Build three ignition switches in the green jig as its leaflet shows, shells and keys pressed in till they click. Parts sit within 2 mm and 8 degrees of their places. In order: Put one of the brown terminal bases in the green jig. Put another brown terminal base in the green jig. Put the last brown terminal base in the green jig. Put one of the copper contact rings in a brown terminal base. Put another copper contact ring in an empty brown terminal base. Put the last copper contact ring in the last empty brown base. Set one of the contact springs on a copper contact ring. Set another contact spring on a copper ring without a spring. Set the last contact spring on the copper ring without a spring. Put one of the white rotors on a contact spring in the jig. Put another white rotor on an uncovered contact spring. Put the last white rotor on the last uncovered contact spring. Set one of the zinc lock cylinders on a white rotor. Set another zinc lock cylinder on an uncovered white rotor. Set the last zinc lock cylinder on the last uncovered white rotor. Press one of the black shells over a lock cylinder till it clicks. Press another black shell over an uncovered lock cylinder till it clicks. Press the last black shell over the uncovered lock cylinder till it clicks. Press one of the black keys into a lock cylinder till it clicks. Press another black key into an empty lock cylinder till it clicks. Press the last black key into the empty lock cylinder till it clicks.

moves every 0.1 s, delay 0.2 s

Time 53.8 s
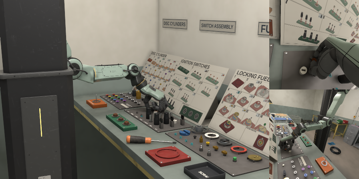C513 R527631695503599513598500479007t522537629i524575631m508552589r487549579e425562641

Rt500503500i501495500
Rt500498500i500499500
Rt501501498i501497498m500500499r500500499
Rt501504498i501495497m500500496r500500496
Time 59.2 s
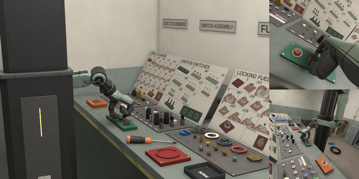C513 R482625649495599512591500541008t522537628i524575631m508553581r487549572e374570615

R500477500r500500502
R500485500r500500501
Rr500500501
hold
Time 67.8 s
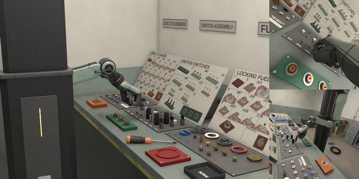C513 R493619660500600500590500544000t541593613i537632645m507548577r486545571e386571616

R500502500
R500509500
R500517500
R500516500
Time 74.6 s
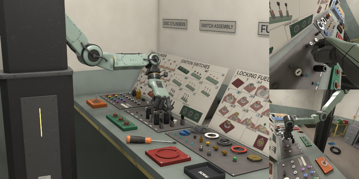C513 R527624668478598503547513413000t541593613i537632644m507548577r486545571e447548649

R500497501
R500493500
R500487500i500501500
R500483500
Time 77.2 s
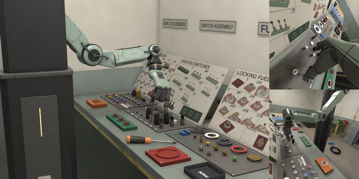C513 R528612668478597504547514413076t522492649i521622649m508552588r486548579e447548649

R497496500500501499500t500501501i500497501
R494492500t500505501i500493501
R491492501500501498500t500509501i500490501
R488495501499501497500t500511501i500490500
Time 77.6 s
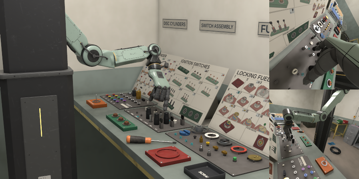C513 R527611668479598504546513412081t520487648i520623649m508552589r486548579e447549649

R487497501499501497500t500510501i500490500
R487498501499501497500i500490500
R487499501499501498500t500504499i500489498
R487499501500501498500t500502498i500489492
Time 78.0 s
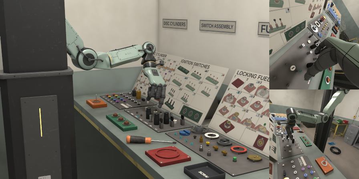C513 R522609668483599503546511412061t520501651i520609650m508552589r486548579e441553647

R487499502500501497500t500506499i501490486
R486500501499501497500t500508499i502491483
R487500501499502497500t500509496i502491489
R487501501499502497500t500510489i501491495
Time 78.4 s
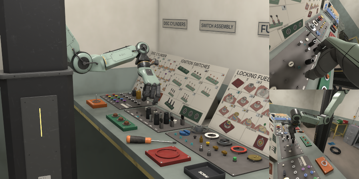C513 R517609669488599503545508411048t520506649i521593639m508552589r486548579e435556646

R487501502499501498500t501511482i501490499
R487502502499501498500t501510484i501490500
R488502501499501497500t502509490i501495499
R488504501499501497500t501509497i501495500
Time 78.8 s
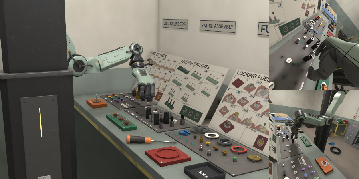C513 R512609670492600502543505410030t521518638i523583631m508552589r486548579e430559645

R488505501500501498500t501509499i501495500
R489507501500501498500i500496500
R490508501499500498500t500507500
R491509501499500498500t500504500
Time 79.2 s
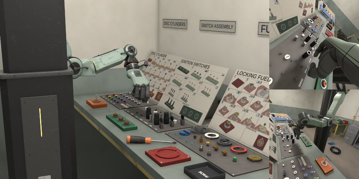C513 R506611670497600501542502409013t522531629i524575631m508552589r486548579e424562643

R493511501t500499499i500497499m500500499r500501499
R495511501500501499500t500499500i500499500m500500501r500500501
R497512500t500502500m500500501r500500501
R498513500t500504500i500501500m500500501
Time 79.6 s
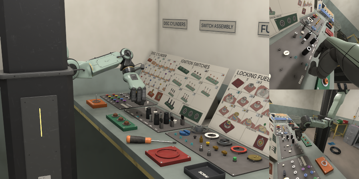C513 R503615670499600500542500409008t522535629i524573630m508552589r486548579e421564642

R498512500t500501500
R499511500t500501499i500498499m500500499r500500499
R499507500t500501500i500500501r500501500
R500502500t500501500i500499500
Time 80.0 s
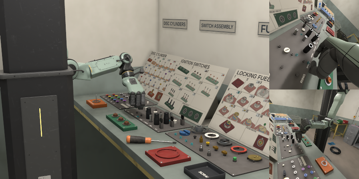C513 R502620670500600500541500409006t522537629i524573630m508552590r486548580e420564641

Rt500503499i500498499m500500499r500500499
Rt500502500i500501500m500500501r500499500
R500501500
R500510500t500500501r500500501
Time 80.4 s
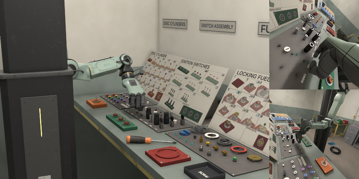C513 R502622670500600500541500409005t522538628i524572630m508552589r486549580e420564641

R500519500
R500518500
R500513500
R500509500
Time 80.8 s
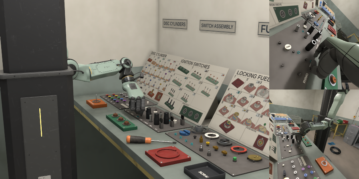C513 R502628670499600500541500409004t522539629i524573631m508552590r486548580e420564642

R499505500
R500502500
hold
R500500500
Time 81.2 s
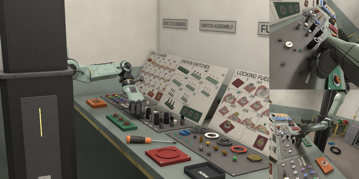C513 R502631671500600500541500409004t522539629i524573631m508552590r486548580e420564642

hold
Rt500502500i500498500
Rt500505500i501495500
hold
Rt500504500i501495500
Rt500503500i500495500
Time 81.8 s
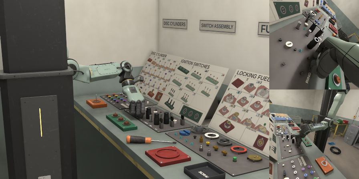C513 R502631671500600500541500409002t522541629i524572631m508552590r486548580e420564642

Rt500499499i500499499
Rt500501498i500498498m500500497r500500497
Rm500499496r500500496
Rt500503499i500498499
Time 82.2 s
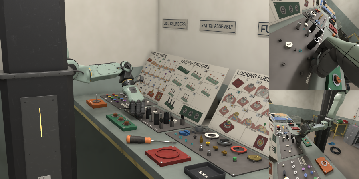C513 R502631671500600500541500409000t522544629i525568632m508552590r486548580e420564642

R500499500i500498500m500500496r500500496
Rr500501497
R500496500m500501497
R499492500r500501499
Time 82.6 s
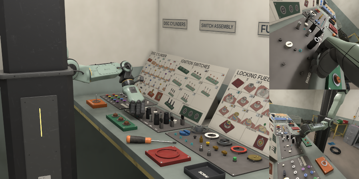C513 R502631671500600500541500409000t522543628i525568630m508551586r486548576e420564642

R498486499500497500500
R496482499500494500500
R493482499500489500500
R490485498500484500500
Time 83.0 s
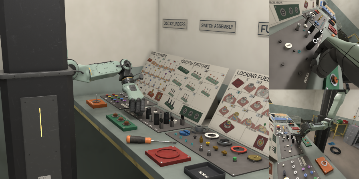C513 R502627670500600500543500410000t522544629i524568631m508552583r486550573e419564641

R489490497500482500500
R489493497500482500500
R489495497500482500500i501497498m500500499
R489496498500481499500r500500499
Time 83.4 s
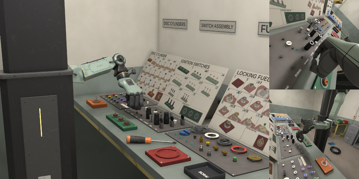C513 R498621670500600500561500421000t522544629i524568631m508552583r486550573e411568635

R489498498500481499500i501496498m500500498
R489499498500482500500r500500498
R489499497500482500500
R489499497500482500500
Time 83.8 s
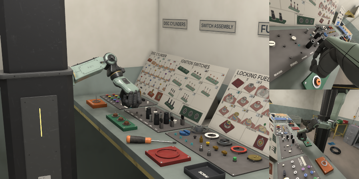C513 R494619669500600500579500439000t522544629i525568631m508552582r486550573e401570626

R489500498501482500500
R489500498501483500500
R489500497500482500500
R489500497500482500500
